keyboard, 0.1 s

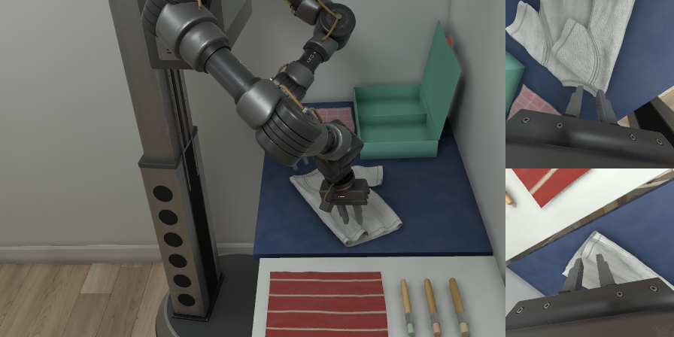R 161 1018 1194, 22 97 9, -92 18 34, 25. L 43 1019 1460, 23 97 10, -90 25 -35, 25. Base. Camera 1093, -5 57 82, 100 9 0

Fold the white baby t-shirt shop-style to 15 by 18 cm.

R> d3 r1 w1 i1 e4 j1 z3 L> d4 r1 z3
